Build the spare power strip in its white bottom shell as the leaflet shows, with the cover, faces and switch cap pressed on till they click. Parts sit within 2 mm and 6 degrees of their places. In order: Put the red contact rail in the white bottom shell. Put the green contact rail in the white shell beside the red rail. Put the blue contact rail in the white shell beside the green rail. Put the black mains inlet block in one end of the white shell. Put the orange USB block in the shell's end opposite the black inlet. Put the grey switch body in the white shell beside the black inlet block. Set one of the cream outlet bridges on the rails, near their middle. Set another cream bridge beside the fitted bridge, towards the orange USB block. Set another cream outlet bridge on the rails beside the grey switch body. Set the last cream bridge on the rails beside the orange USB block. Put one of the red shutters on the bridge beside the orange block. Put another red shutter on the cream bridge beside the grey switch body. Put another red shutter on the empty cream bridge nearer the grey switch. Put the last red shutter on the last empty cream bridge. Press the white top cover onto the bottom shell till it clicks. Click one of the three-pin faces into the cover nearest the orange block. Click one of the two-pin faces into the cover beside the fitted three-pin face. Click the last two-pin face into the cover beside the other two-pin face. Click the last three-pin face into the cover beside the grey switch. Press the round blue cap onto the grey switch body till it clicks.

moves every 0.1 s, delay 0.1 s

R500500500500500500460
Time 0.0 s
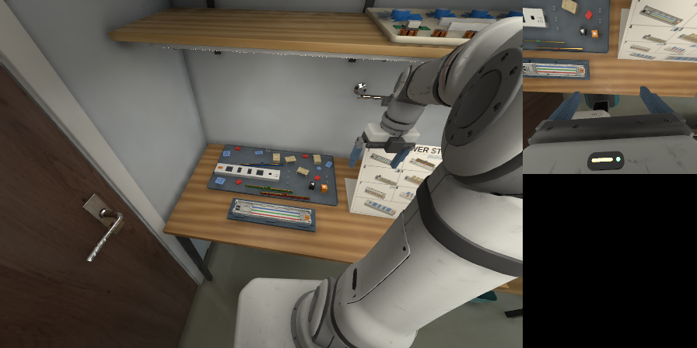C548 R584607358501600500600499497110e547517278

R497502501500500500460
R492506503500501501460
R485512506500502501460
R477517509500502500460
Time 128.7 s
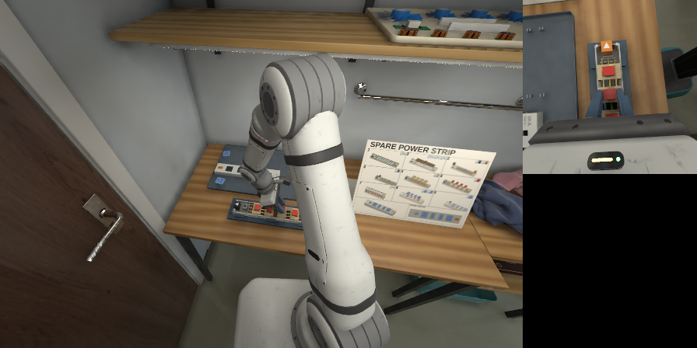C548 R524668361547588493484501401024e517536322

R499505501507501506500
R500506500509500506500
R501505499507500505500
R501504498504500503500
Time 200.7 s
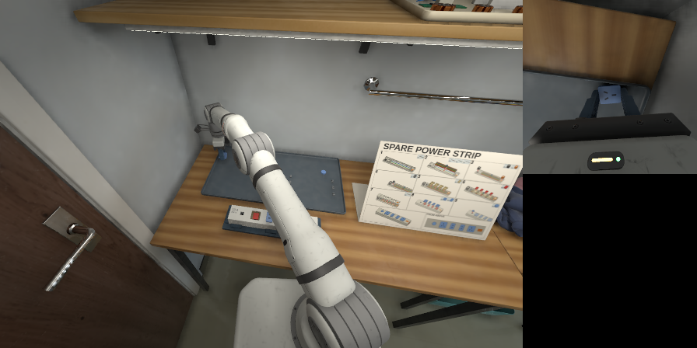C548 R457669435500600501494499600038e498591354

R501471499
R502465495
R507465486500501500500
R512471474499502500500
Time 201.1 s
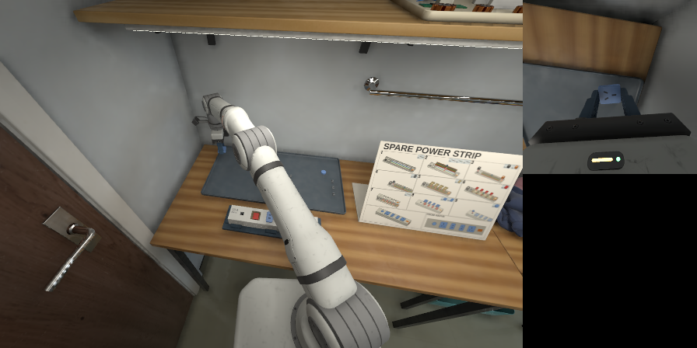C548 R457657434500600501494499600038e499586352

R518481462499503500500
R522490453500504500500
R524496448500504500500
R524498448499504499500
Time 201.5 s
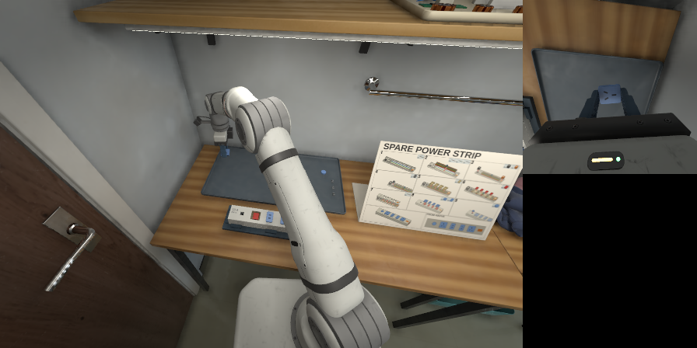C548 R465650418500600501498499600038e504562342

R524500449499504499500
R524501449499503499500
R524500448499503500500
R524500449499504500500
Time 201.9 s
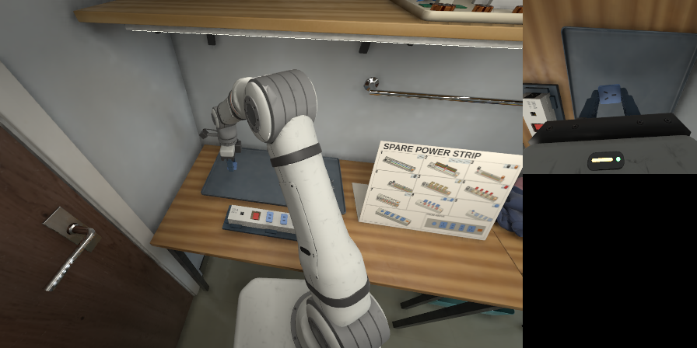C548 R475650397500600501503499600038e510544329

R524500449499504500500
R524499449499504500500
R524499449499504499500
R524500449500504499500
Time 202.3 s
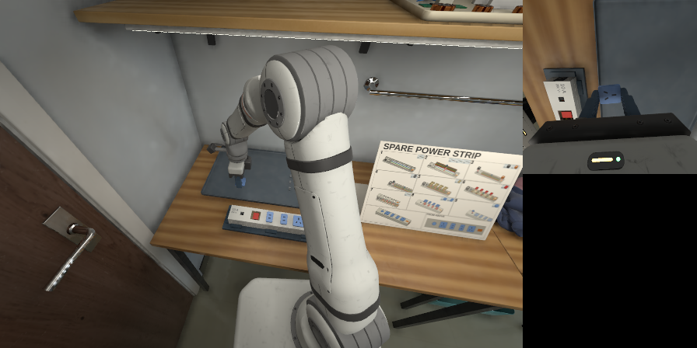C548 R484650376500600500509500600038e517532315

R524500449500504500500
R523500450499503500500
R521503456499503500500
R517507464
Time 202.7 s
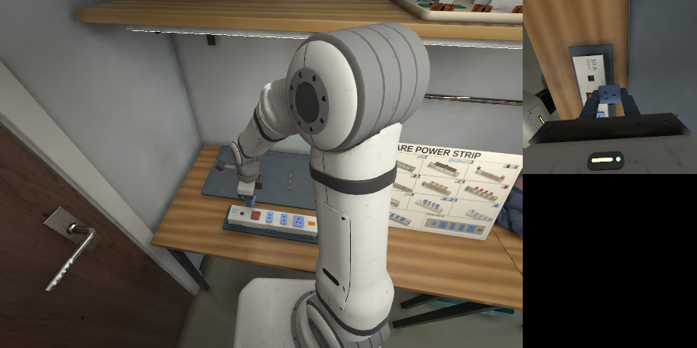C548 R494650356500600501514499599038e524524301

R511510477500502500500
R505511489
R502509496
hold
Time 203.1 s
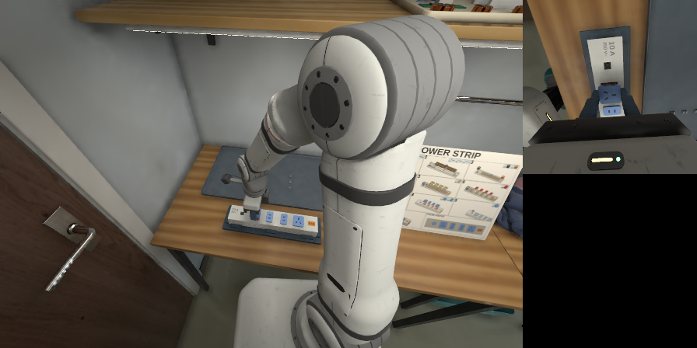C548 R498655347500600500516500599038e526522297

hold
hold
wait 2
R499499501
hold
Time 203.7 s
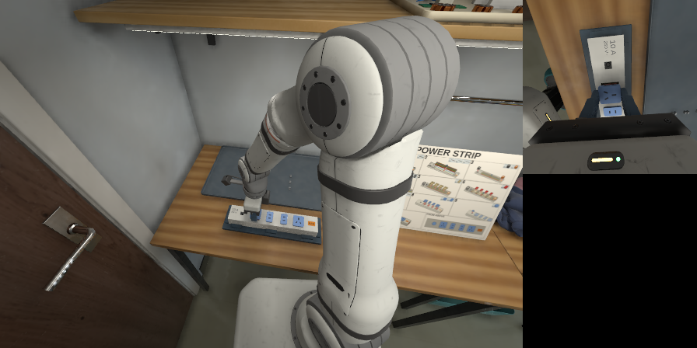C548 R498655347500600501516499599038e526522297

hold
hold
R500502501
R500504501500500499500
R500506501
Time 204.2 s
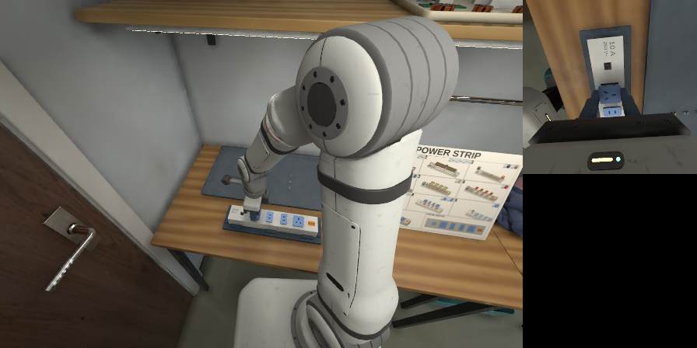C548 R498655348500600501516499599038e525523298

R500506500
R501506500
R500505500
R500503500
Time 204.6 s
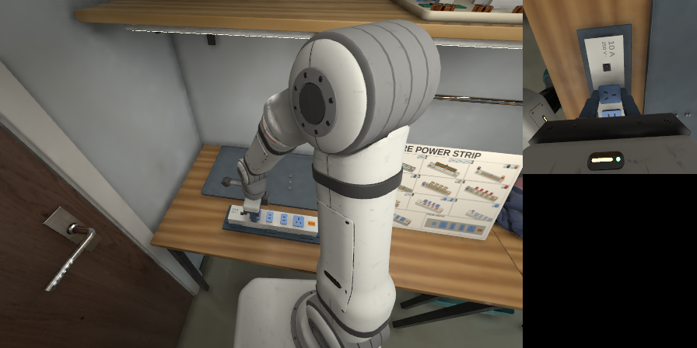C548 R498658348501600500516499599038e524523300

hold
hold
R500505500
R500508500
R500511500
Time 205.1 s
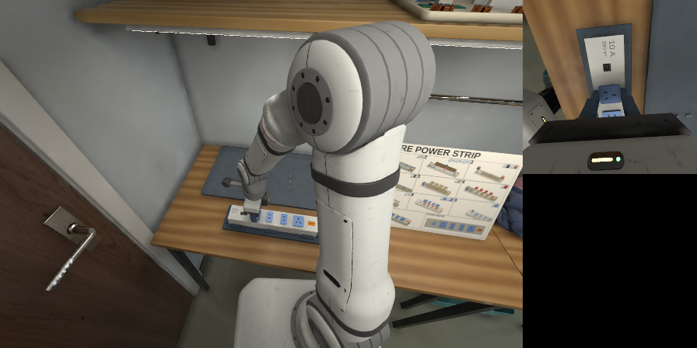C548 R498658348501600501516499599038e524524300

R500512500
hold
R500511500
R500506500
R500501500
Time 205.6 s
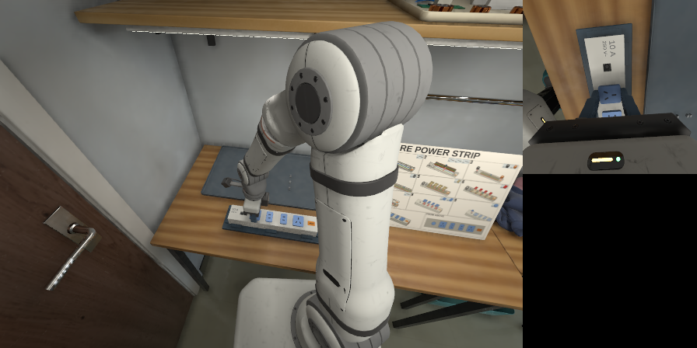C547 R498658348500600501516499599038e524524301

R500500500
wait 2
R500500500500500500510
R500500500500500500507
hold
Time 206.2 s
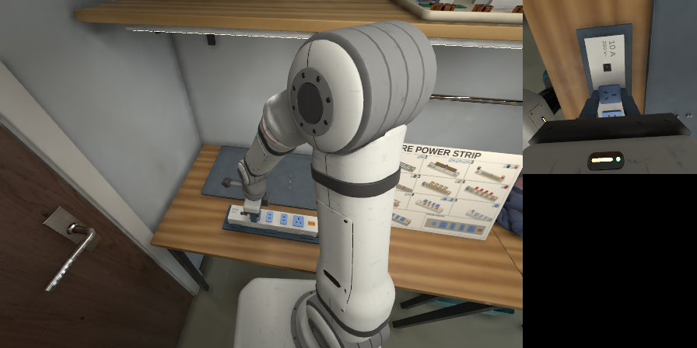C548 R498658348500600501516499599038e524523300

hold
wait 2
R500496500
R501489500499500500500
R506484505499502500500
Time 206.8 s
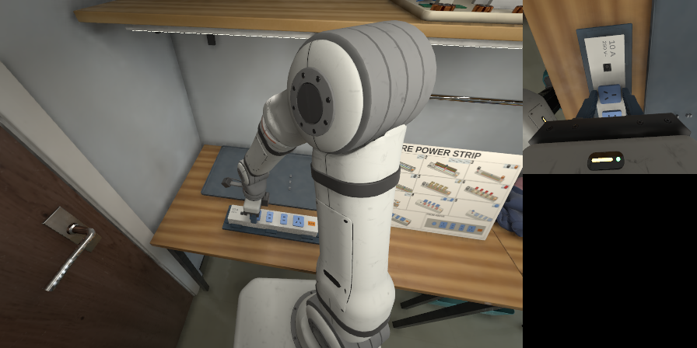C548 R498658347500600501516499599045e524523300

R515483512499505500500
R526487521500509500486
R536493529500513500500
R542499534500515500500
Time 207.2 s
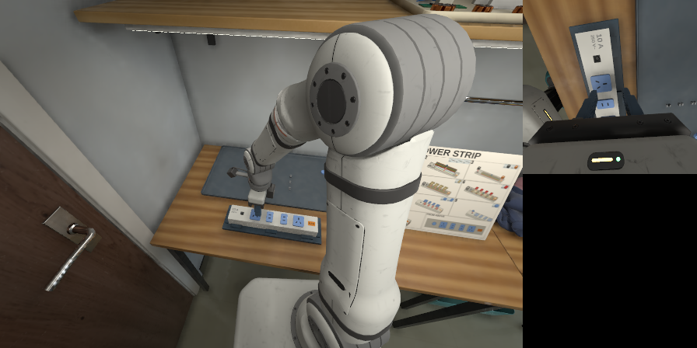C548 R506651354500600500525500597039e530522299

R544501536500515500500
R545500536500515499500
R545500536500516499500
R545501537500516499500
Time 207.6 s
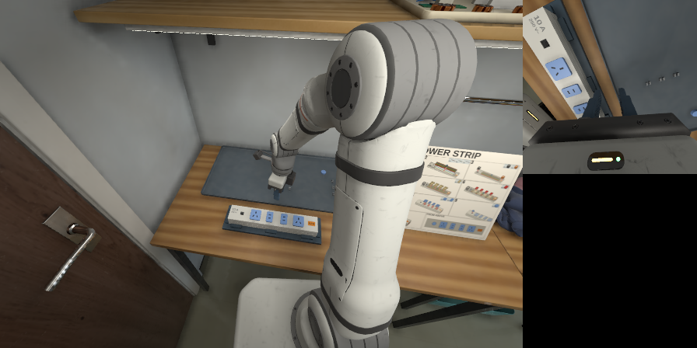C548 R522651367500600499543501590031e535524305

R545501537501516499500
R545500536501516499500
R545500536500516499500
R545500537500516500500
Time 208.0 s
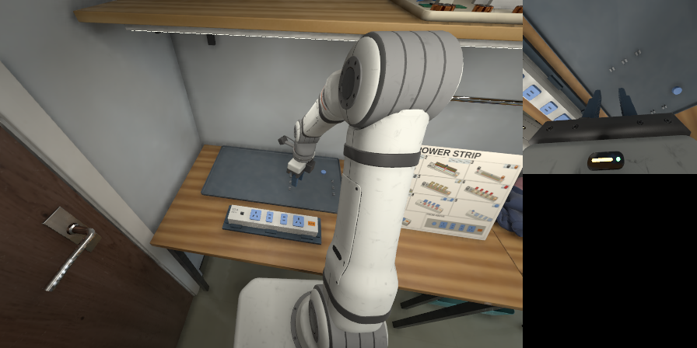C548 R540651382500600500563500578031e542528314

R544501537500516500500
R544501536501515499500
R544501536501515499500
R540506533500514499500
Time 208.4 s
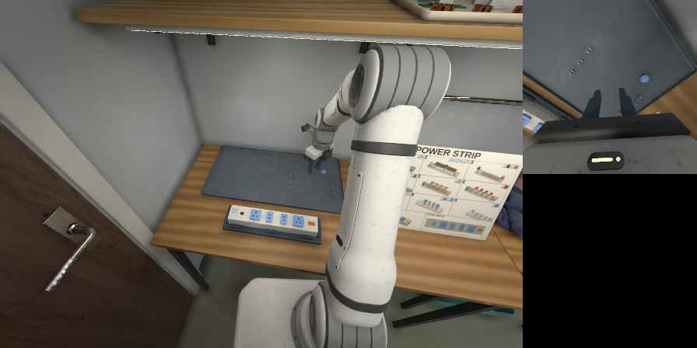C548 R559651397500600499579501562031e549534325

R533514527500512500500
R522519518500508500500
R511518509
R504513503501501499500
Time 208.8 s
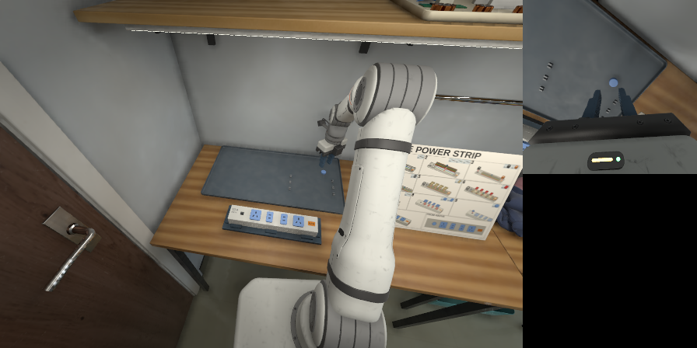C548 R572656408499600499588501548031e557543334

hold
hold
hold
hold
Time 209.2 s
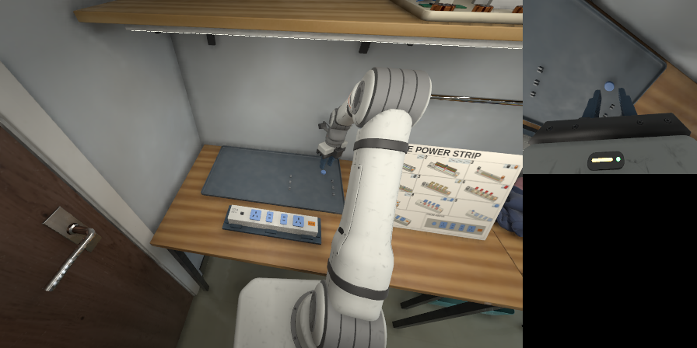C548 R574659409500600500588500547031e557545336

R499507499
R499514499
R500519500
R500519500
R500515500
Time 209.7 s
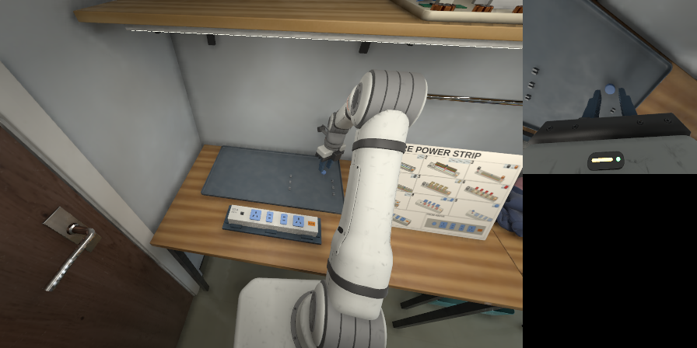C548 R573665409500600500588500547031e558548339

R500510500
R500504500
hold
R500500500
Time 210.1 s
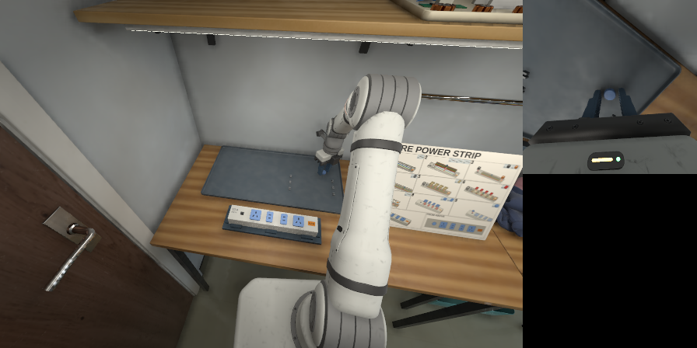C548 R573669409500600500588500547031e558549340

R500500500500500500468
hold
hold
hold
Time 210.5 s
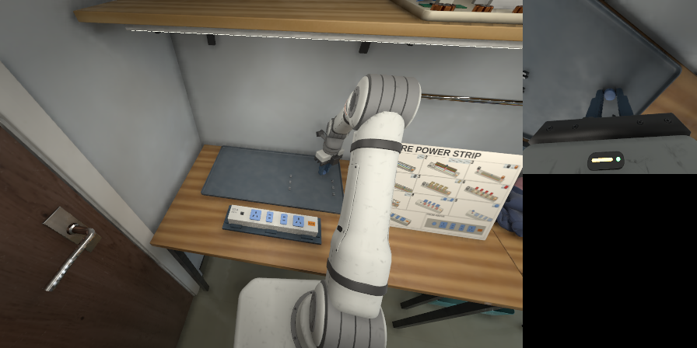C548 R573669409500600500588500547020e558549340

hold
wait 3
R500491500
R500482500
R499470499
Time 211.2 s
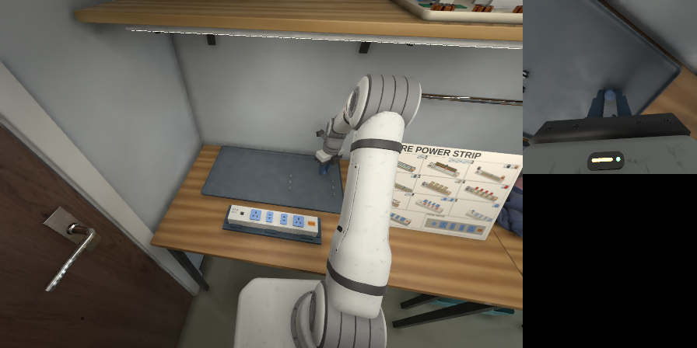C548 R573668408500600499588500547020e558549339

R495463496500501500500
R484464489500505500500
R472472481500509500500
R461484474500512500500
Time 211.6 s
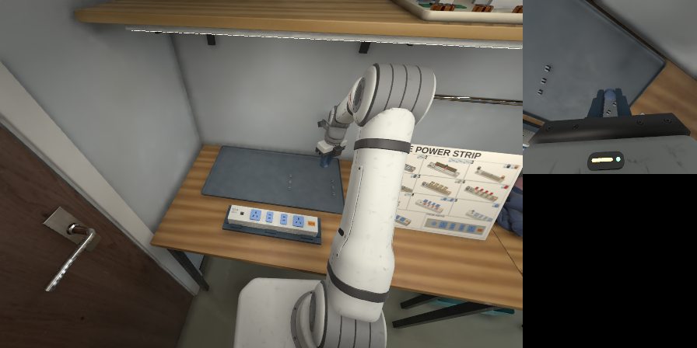C548 R570654407500600500590500544020e555541333

R455493469500513500500
R451498467499514501500
R451499466499515501500
R451500467500515501500
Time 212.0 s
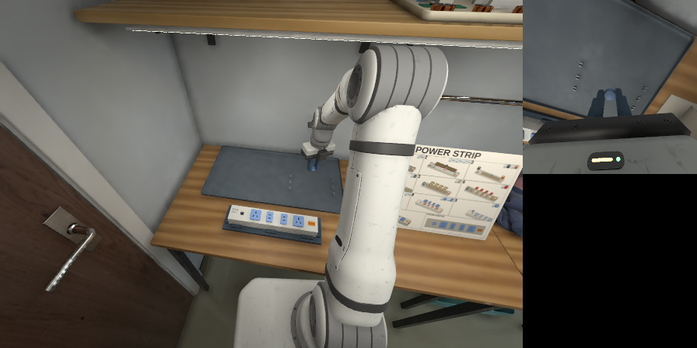C548 R550650393500600500597500525020e545531320

R451500467500514500500
R451500467499514500500
R452499467499515501500
R452500467500515501500
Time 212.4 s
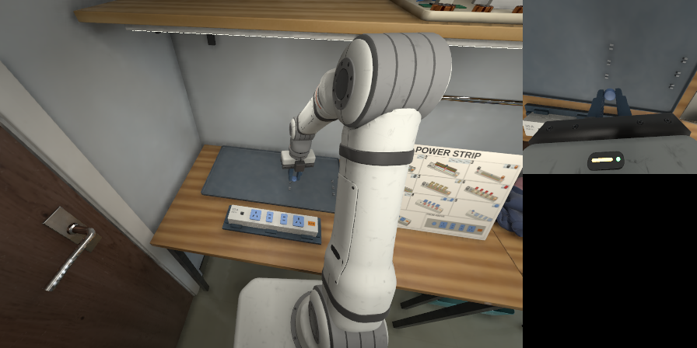C548 R530650379501600500600499504020e536527311

R451500467500515501500
R451500467500514500500
R451500467500514501500
R451499467500515501500
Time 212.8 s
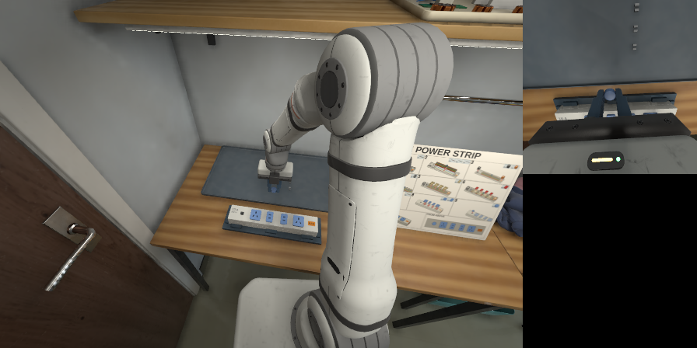C548 R513650367501600501599499485020e531524305

R452500467499515501500
R456503471499513501500
R463506476499511501500
R476510484500507500500
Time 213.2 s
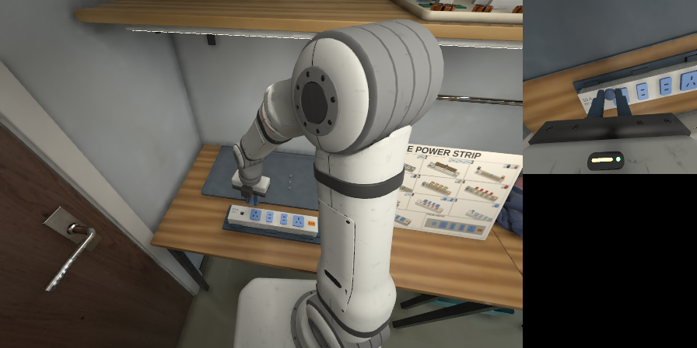C548 R493650354500600501594500465020e524523299

R487512492500503500500
R496509498
R499504500
hold
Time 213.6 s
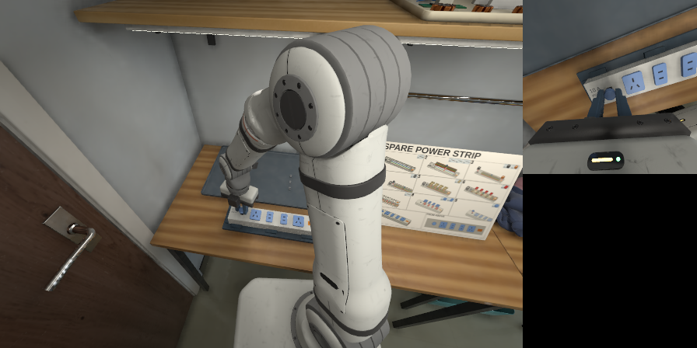C548 R486655350500600500591500459020e520524300

hold
R500502501500501500500
R500504501
R500505500
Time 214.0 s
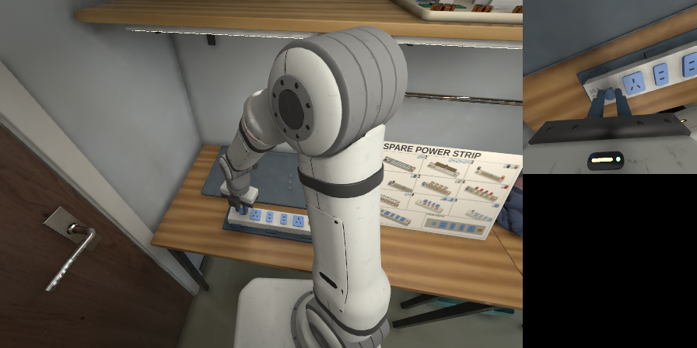C548 R486656350500600500591500459020e519525301

R500505500
R500506500500500501500
R500506500
hold
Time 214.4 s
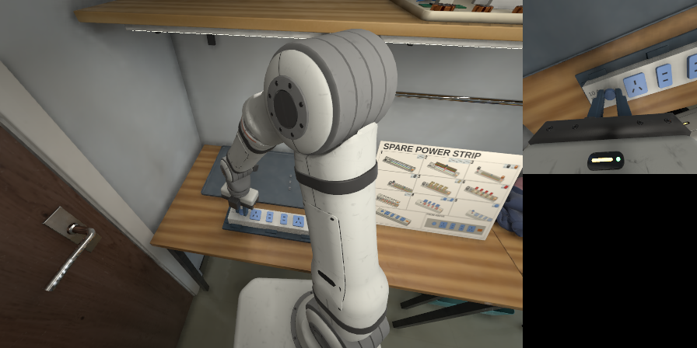C548 R486658350499600500591501459020e519525302

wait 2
R500505500
R500508500
R500510500
R500511500
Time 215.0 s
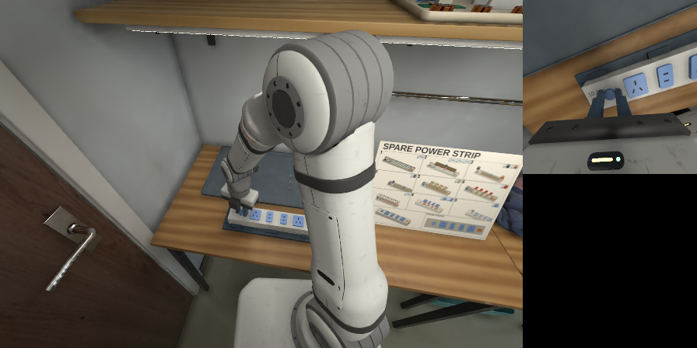C548 R486658350499600500591501458020e518526303

R500512500
R500511500
R500506500
R500501500
R500500500
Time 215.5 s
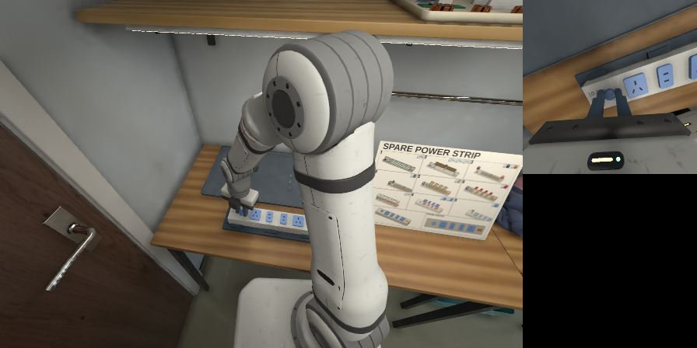C548 R486658350499600500591501458020e518526303

hold
hold
R500500500500500500510
R500500500500500500508
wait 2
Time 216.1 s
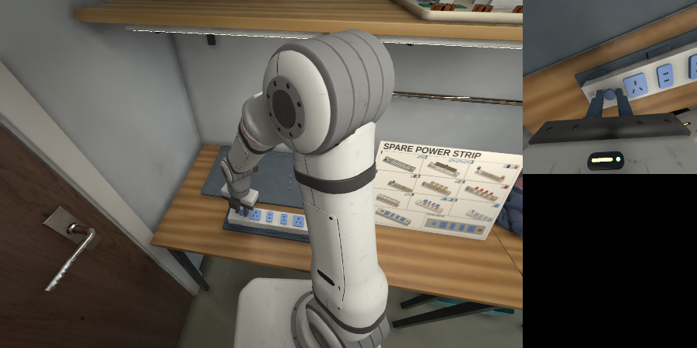C548 R486658350500600500591500459028e519526302

R500496500
R500488500
R500477500
R501466500
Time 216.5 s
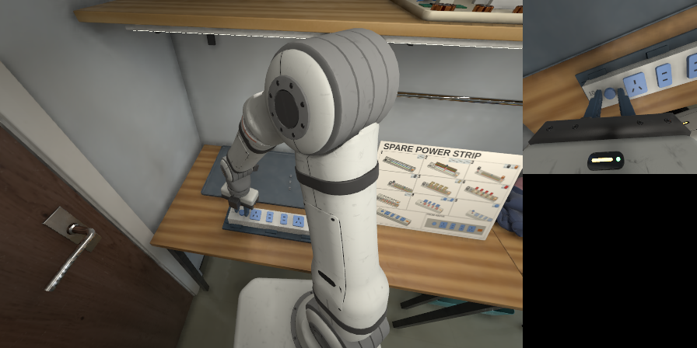C548 R486655350500600500591500459028e521524299

R501455499500500500540
R501448498500500500540
R503449493499500499540
R508458486499500499540
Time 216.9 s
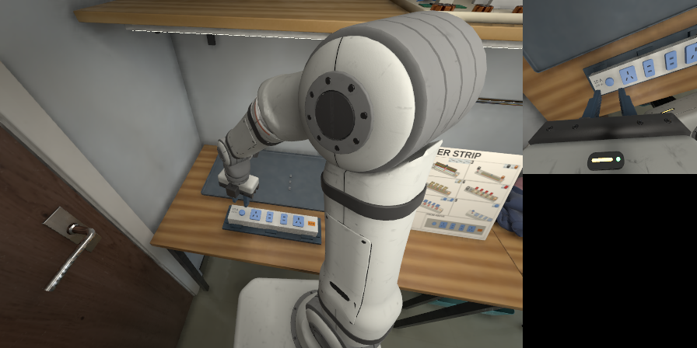C548 R486639349499600501591501458036e527520290

R513471478500500500540
R517486470500500500536
R517495471
R513499478
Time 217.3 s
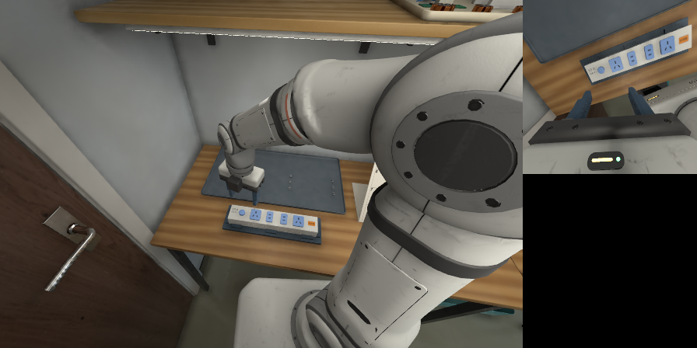C548 R491626341500600501591500458072e536517276

R508500487
hold
hold
R499500500
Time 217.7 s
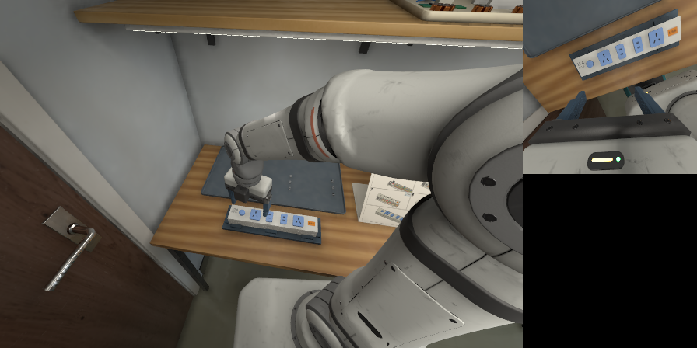C548 R495626335500600500591500458090e540516271

hold
hold
hold
hold
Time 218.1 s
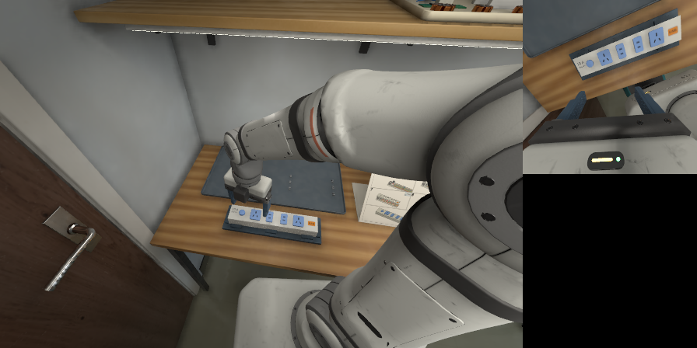C548 R495626335500600500591500458090e540516271

hold
hold
hold
hold
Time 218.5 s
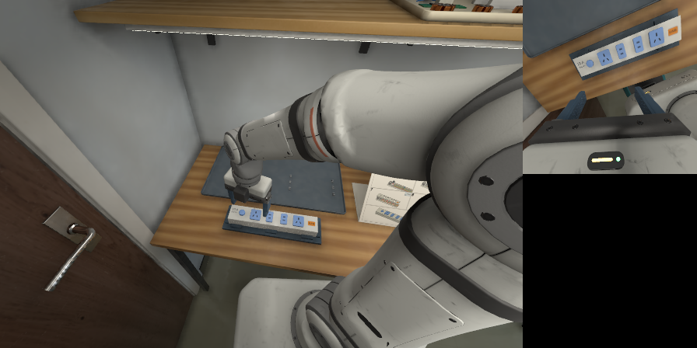C548 R495626335500600500591500458090e540516271

hold
hold
hold
hold
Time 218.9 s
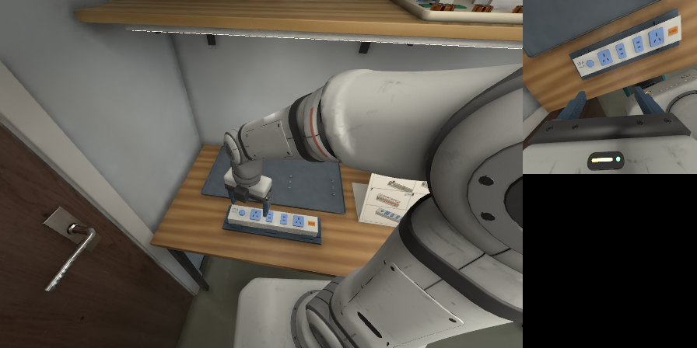C548 R495626335500600500591500458090e540516271

done
